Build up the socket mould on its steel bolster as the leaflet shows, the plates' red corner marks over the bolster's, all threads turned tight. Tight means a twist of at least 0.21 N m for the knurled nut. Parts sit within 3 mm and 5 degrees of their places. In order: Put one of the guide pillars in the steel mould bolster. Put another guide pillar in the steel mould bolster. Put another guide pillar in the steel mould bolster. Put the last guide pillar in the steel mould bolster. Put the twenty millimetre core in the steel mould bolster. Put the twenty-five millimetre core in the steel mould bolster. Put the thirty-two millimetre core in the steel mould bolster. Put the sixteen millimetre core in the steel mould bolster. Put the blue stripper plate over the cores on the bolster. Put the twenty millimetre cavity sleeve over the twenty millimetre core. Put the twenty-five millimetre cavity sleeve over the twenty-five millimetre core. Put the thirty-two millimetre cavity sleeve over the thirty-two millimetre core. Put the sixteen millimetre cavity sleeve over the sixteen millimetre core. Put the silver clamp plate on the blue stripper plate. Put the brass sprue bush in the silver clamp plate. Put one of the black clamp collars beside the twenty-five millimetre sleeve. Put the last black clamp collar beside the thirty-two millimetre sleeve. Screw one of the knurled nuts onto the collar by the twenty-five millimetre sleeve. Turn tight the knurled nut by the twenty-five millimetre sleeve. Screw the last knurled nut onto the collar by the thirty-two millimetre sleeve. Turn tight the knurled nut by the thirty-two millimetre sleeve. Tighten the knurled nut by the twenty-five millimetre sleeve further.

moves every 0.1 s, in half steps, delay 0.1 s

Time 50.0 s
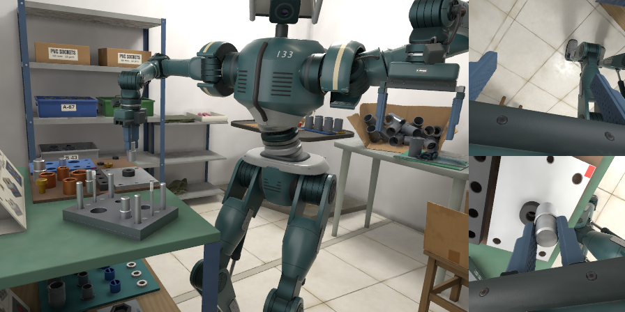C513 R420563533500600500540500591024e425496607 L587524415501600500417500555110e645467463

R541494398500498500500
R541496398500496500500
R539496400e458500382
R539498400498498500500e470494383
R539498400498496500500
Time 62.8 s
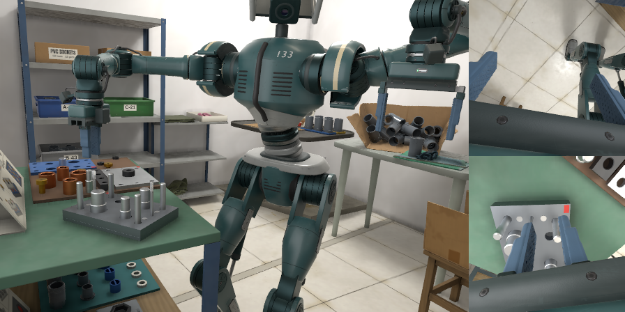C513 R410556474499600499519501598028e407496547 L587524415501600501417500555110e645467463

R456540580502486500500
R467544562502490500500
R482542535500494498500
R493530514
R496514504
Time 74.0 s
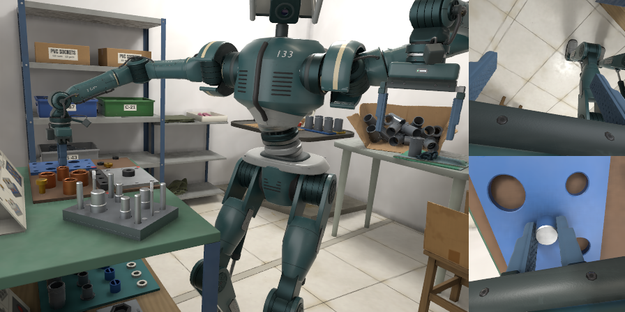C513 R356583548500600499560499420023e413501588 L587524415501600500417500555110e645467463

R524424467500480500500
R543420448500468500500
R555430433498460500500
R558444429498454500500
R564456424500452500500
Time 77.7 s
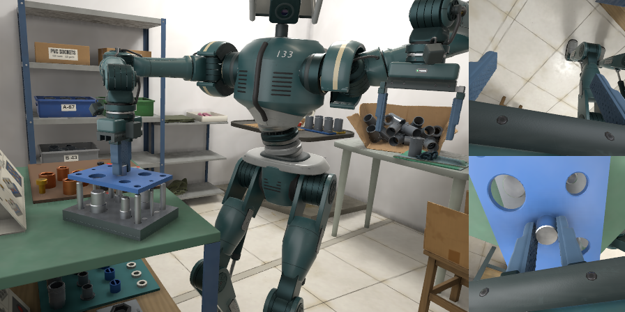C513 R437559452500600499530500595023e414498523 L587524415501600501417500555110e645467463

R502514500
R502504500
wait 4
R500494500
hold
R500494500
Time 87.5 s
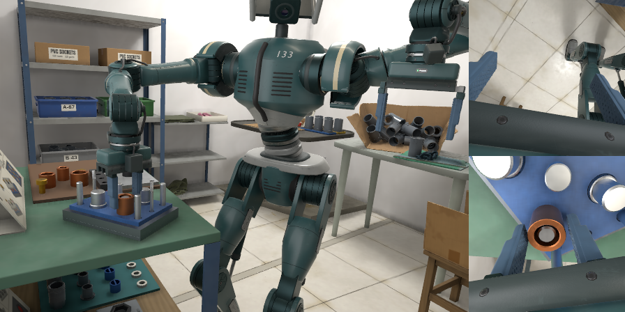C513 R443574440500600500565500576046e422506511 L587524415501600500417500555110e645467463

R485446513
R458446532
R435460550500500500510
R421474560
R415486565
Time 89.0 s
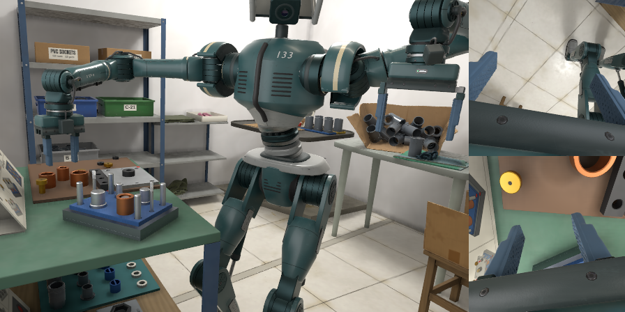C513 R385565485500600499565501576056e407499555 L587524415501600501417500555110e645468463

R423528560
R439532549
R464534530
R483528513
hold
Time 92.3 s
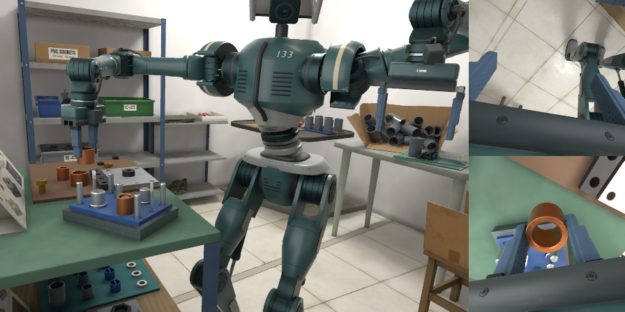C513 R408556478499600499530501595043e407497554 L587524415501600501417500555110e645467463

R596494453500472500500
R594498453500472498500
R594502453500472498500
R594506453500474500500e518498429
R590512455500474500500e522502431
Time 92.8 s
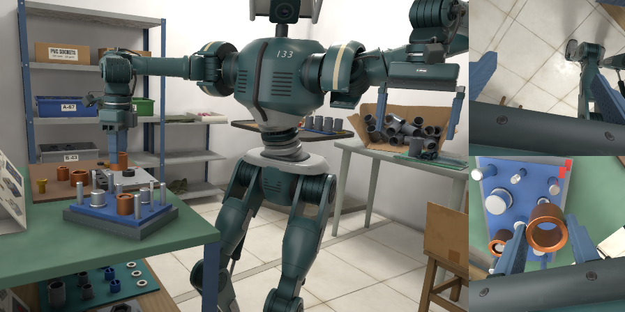C513 R434556464500600500504500600043e409497537 L587524415501600500417500555110e645467463

R580518460500476500500e523506439
R557524471500484500500
R533524482500490500500
R514518493
R504510500
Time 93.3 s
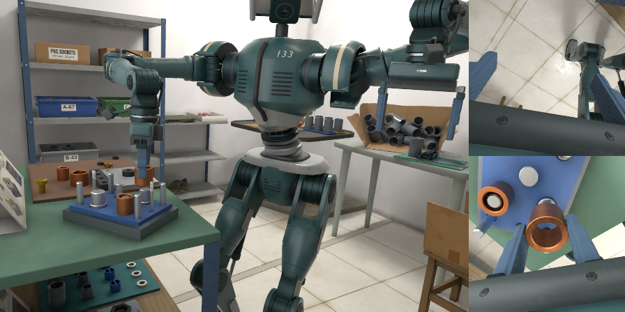C513 R450562456499600500488500599043e414499522 L587524415501600501417500555110e645467463

hold
hold
hold
R500510500498500498500
R500520500
R500528500
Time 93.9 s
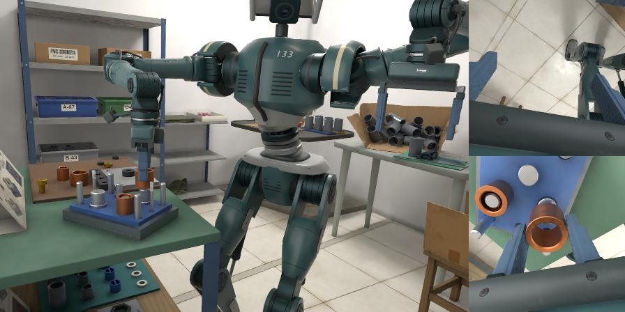C513 R450563456499600500488500599043e414500522 L587524415501600500417500555110e645467463

R500532500
R500532500
R500528500
R500520500
R500514500
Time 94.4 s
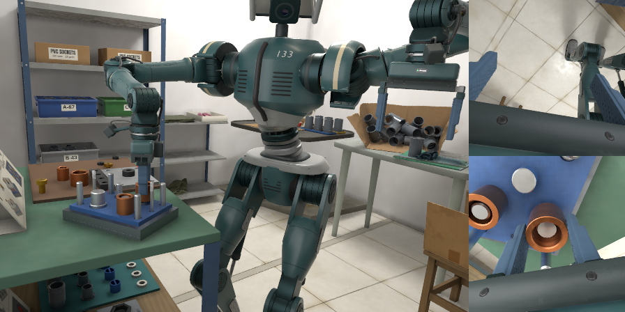C513 R450572456500600499488501599043e415505522 L587524415501600500417500555110e645467463

R500508502
hold
hold
R500504500500500500510
R500504500500500500509
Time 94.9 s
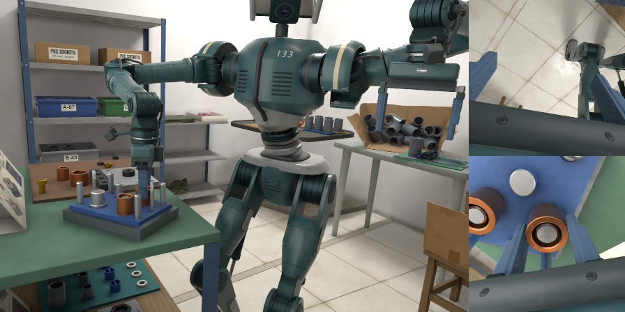C513 R450574456500600499488501599044e415505522 L587524415501600500417500555110e645467463

hold
hold
R500486500
R500464500
R487452511500500500511
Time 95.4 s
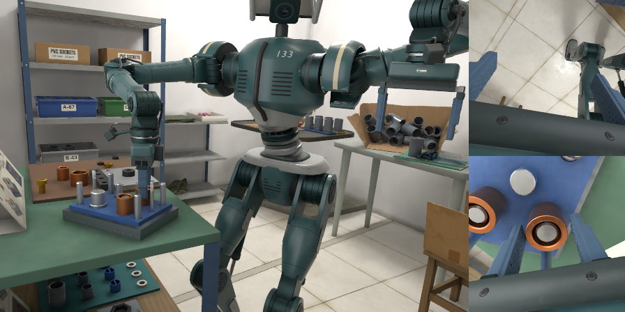C513 R450574456500600499488501599052e415505522 L587524415501600500417500555110e645467463

R463452528
R440462545
R425474560
R419484566
R417490566
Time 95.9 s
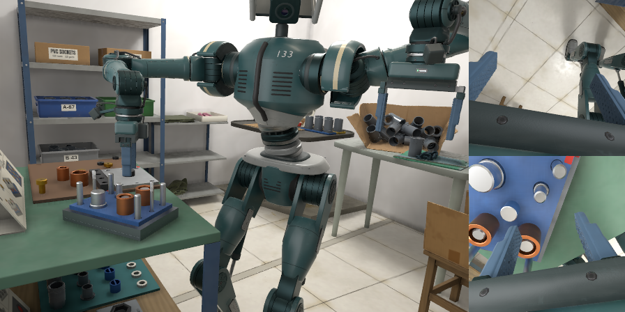C513 R435562468500600498488502599063e409500535 L587524415501600501417500555110e645467463

R417494566e488490581
R415498567e494492578
R415504567e498496576
R416508569
R417510566
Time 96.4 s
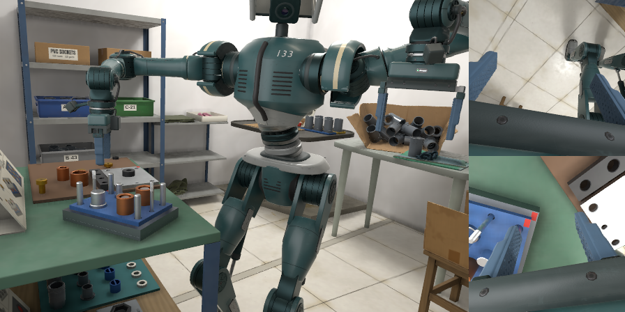C513 R412562486500600498488502599063e407498559 L587524415501600500417500555110e645467463

R417516566
R419526562
R427534558
R444540545
R469540526
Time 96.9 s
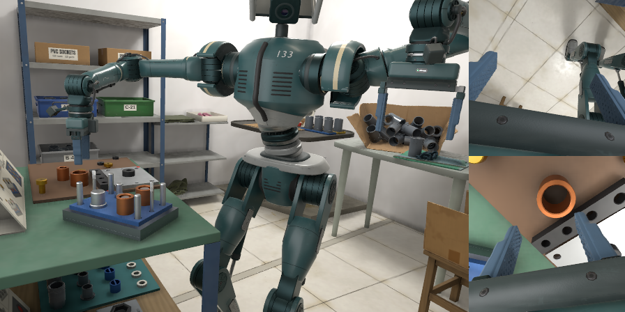C513 R393567502500600498488502599063e409499575 L587524415501600500417500555110e645467463

R488530509502500502500
R496514502
hold
hold
R502516500
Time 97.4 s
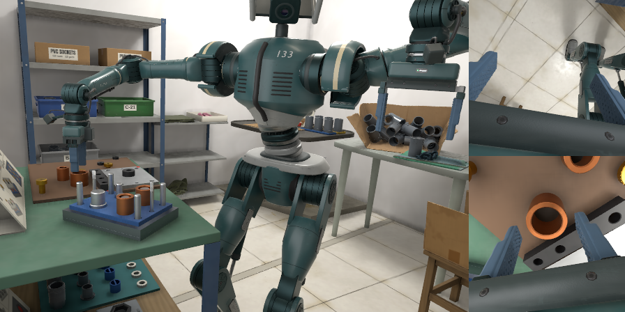C513 R388574505500600499488501599063e409501575 L587524415501600500417500555110e645467463

R502532500
R500536500500502498500
R500530500500500498460
R500518498500500500460
R500508500500500500460
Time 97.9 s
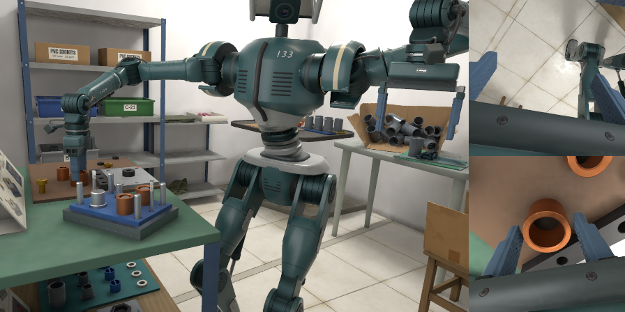C513 R389581505501600500488501599055e409502574 L587524415501600500417500555110e645467463

R500502500500500500460
R500502500500500500490
R500502500500500500490
R500502500500500500490
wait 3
R504480494
R511456483500502500500e498484496
R522438463498506500500
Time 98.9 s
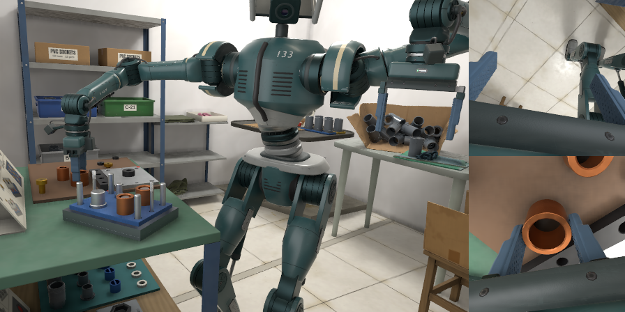C513 R389580505501600500488500599050e409502574 L587524415501600500417500555110e645467463

R535432444500508500500
R541436434502508500500
R542444428500508500500
R546450425500508500500
R548452425500510500500
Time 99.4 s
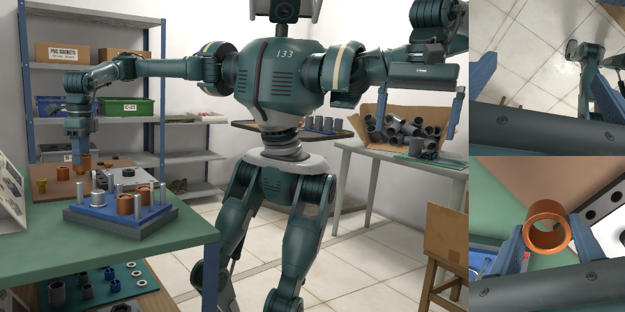C513 R397565492500600500494500600050e407499564 L587524415501600500417500555110e645467463

R548456423498510500500e500484430
R548462421498510500500e504482426
R550468421500510500500e510486421
R552476419500510500500e516488417
R552486417500510500500
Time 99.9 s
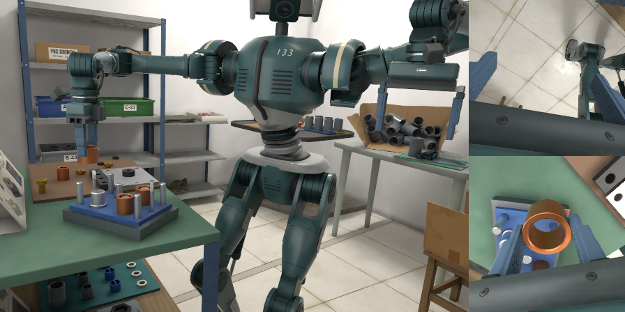C513 R411553469501600500505500600050e408495544 L587524415501600500417500555110e645467463

R550498421500510500500
R542522432498508500500
R531544448498506500500
R518548471498504500500
R507538490
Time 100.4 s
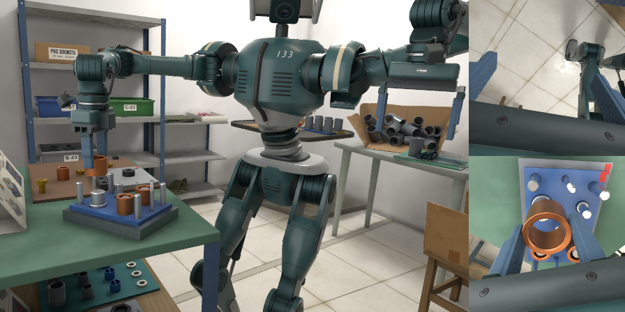C513 R423556449501600500513500599050e414497523 L587524415501600500417500555110e645467463

R500522498
R500512500
hold
hold
hold
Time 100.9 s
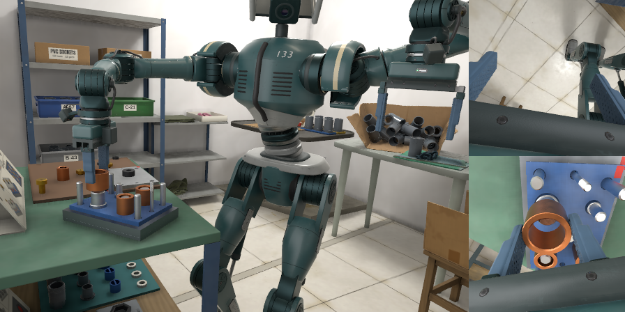C513 R424563447501600499514501599050e415500522 L587524415501600500417500555110e645467463

R500506502
R500518502502502500500
R500530502
R500534500
R500532500
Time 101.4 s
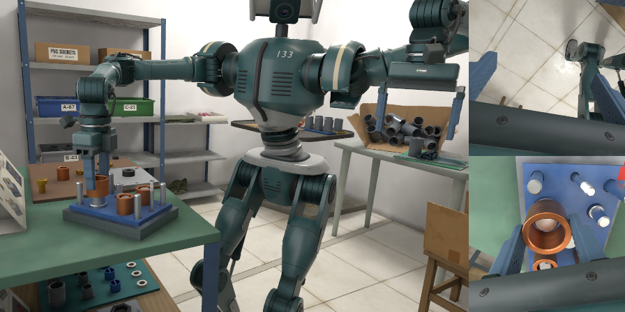C513 R424568448501600500514500599050e415501521 L587524415501600500417500555110e645467463

R500524500
R500520500
R500516500
hold
R500500500
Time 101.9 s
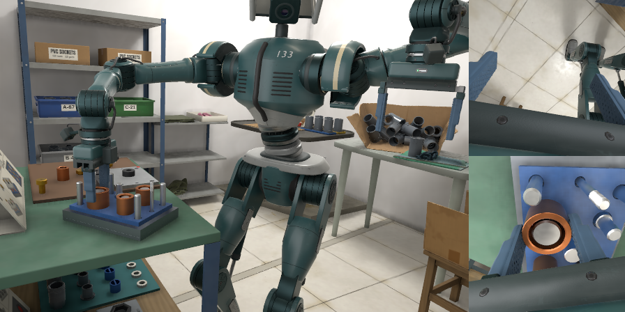C513 R424574448501600500515500599050e416505521 L587524415501600500417500555110e645467463

hold
hold
R500502500500500500510
R500502500500500500509
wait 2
R500486500
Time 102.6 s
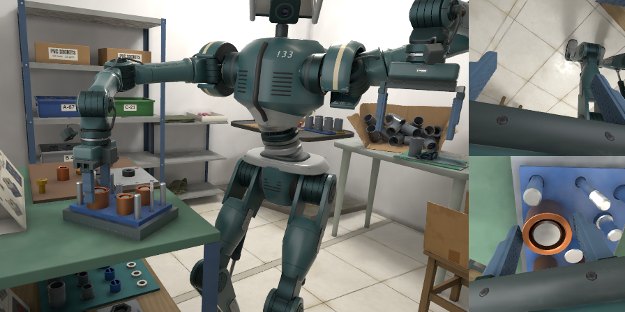C513 R424574447501600500514500599059e416505521 L587524415501600500417500555110e645467463

R500458500
R496438504
R491432515
R474442535500500500488
R451458561500502500500
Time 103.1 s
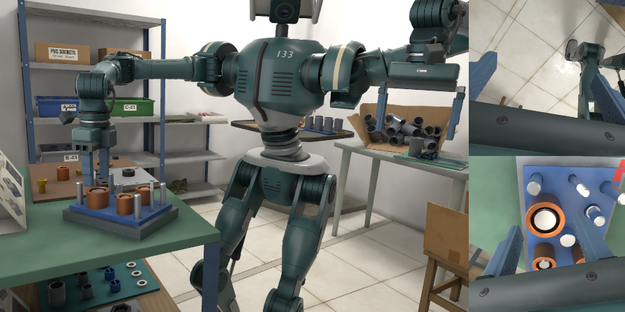C513 R423563449501600500514500599059e414500523 L587524415501600500417500555110e645467463

R436474580
R432486586500502500500
R432496586
R432502586e486496583
R433508588502502500500e492494581
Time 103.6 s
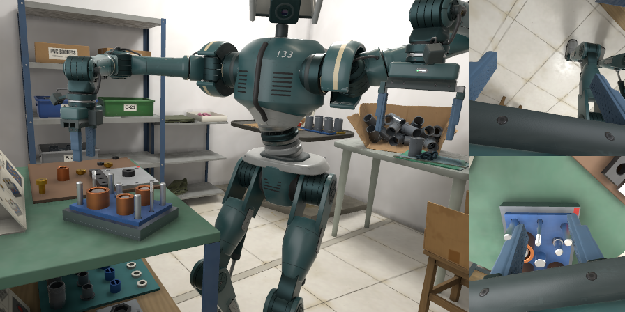C513 R407556470500600499516501599047e407497545 L587524415501600501417500555110e645467463

R432510586
R432514586500502500500
R432518586
R434522586500502500500
R434526582
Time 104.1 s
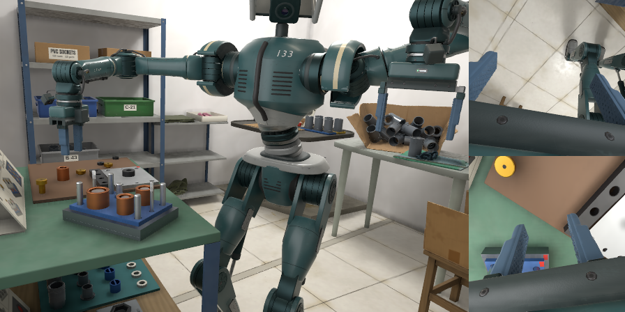C513 R388559494500600499517501598047e407497566 L587524415501600500417500555110e645467463

R438534579500502502500
R444542573
R455546556
R474544531
R491532513500502500500
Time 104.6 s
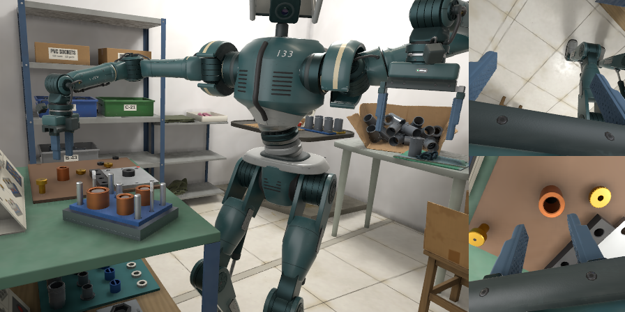C513 R373569514500600499518501598047e410499578 L587524416501600500417500555110e645467463

R498516502
hold
R500500500
hold
R500508500
R500524500502500500500
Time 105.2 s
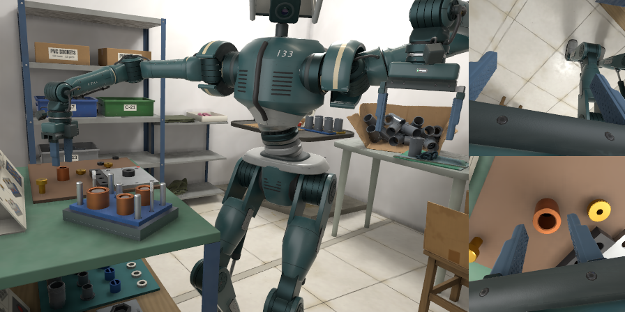C513 R371574515500600499519501598047e410500578 L587524415501600500417500555110e645467463

R502536500
R502534500
R500524500500500500460
R498512500500500500460
R500504500500500500460
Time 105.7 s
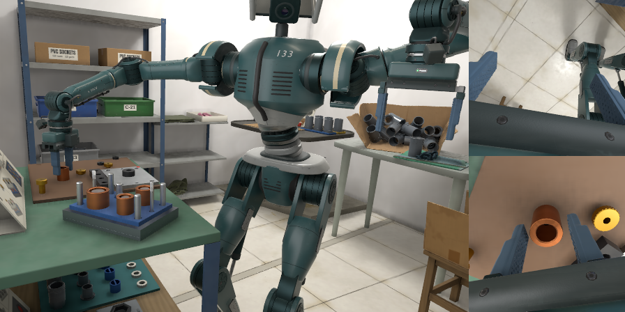C513 R372581515500600500519500598046e409502576 L587524415501600500417500555110e645467463

R500500500500500500463
hold
hold
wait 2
R508474494500502500500
R517450485500506500500
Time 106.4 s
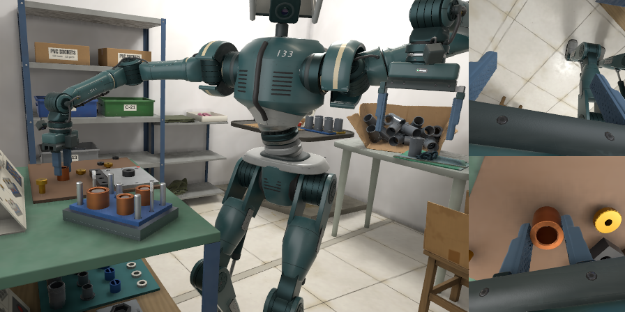C513 R372581515500600500520500598034e409502576 L587524415501600500417500555110e645467463

R536438468500516500500
R556440453500524500500e496482492
R567446442500528500500
R571456438500530500500
R573464436500532500500
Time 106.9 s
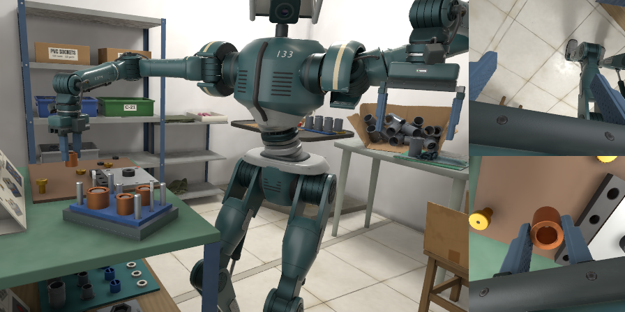C513 R383567506500600500535500593034e409499575 L587524415501600500417500555110e645467463

R575468436500532500500
R577472436500532498500
R579476436500534498500
R577478434500534500500e495490438
R577482434500532500500e496488434
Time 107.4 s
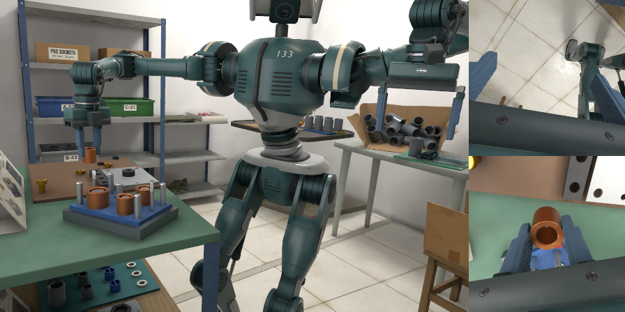C513 R406558486500600500565500576034e407498563 L587524415501600500417500555110e645467463

R579488434498532500500e502494430
R579496434498534500500e506498426
R573504436500532500500
R565514444500528500500
R546524463498520500500
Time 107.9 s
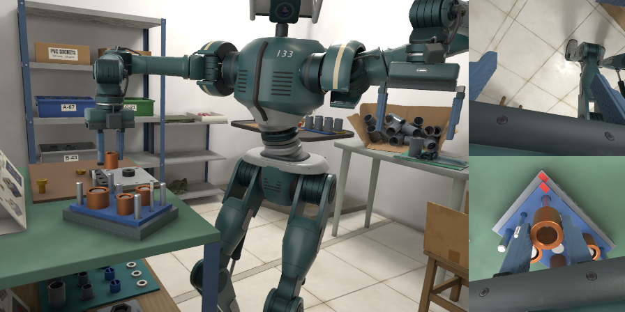C513 R425557470500600500583500555034e408496542 L587524415501600500417500555110e645467463

R523528481498510498500
R508522494500504498500
R502514498
hold
hold
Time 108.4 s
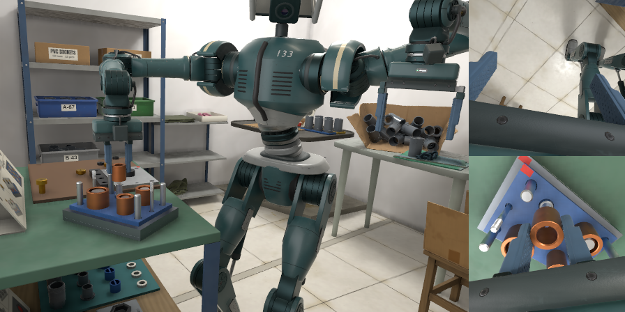C513 R432563464501600500588500547034e409499535 L587524415501600500417500555110e645467463

hold
R498508500
R498520500
R500530502
R502534502
R500530500498500502500
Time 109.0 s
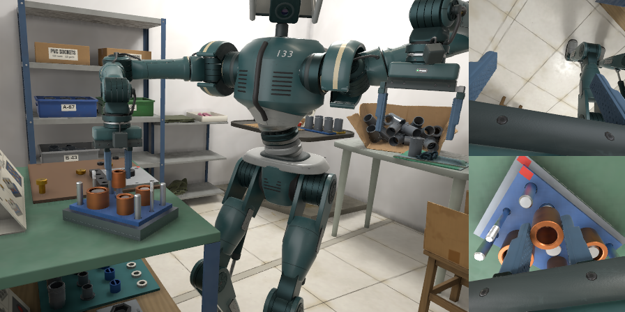C513 R431568464501600500588499547034e410501535 L587524415501600500417500555110e645467463

R500526500
R502522500
R500516500
R500508500
hold
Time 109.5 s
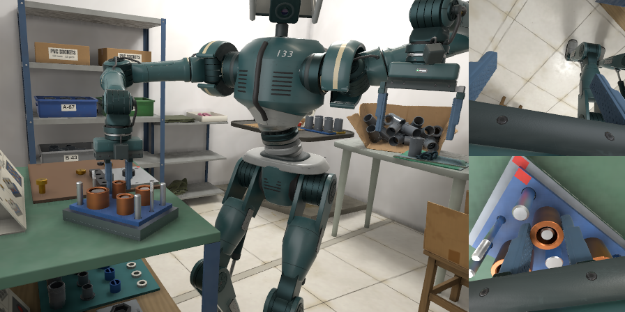C513 R431574464500600499588501547034e410504535 L587524415501600500417500555110e645467463

hold
R500502500500500500510
R500502500500500500509
hold
hold
R500486500
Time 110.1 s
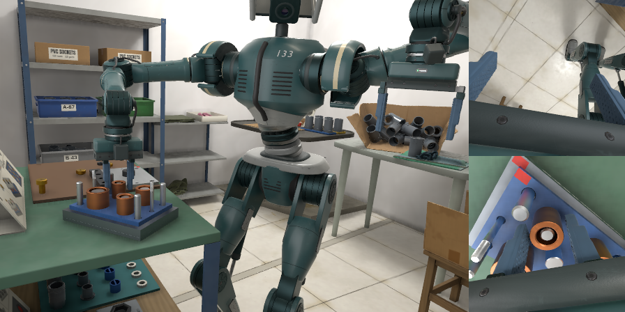C513 R431575464500600499588501547043e410504535 L587524415501600500417500555110e645467463

R500460500
R497440516500500500509
R490432543
R486444571
R481468591
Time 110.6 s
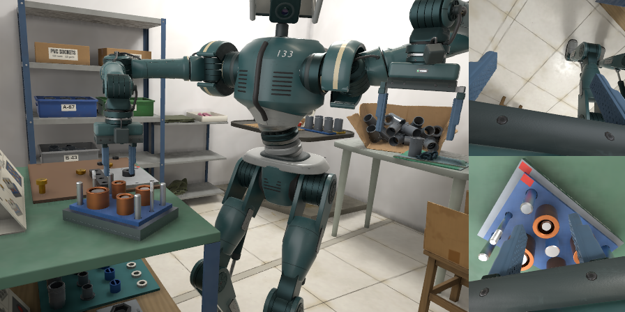C513 R431563468500600499588501547052e408500540 L587524415501600501417500555110e645467463

R479490601e491486603
R480504605
R480514605
R480522605
R479528603
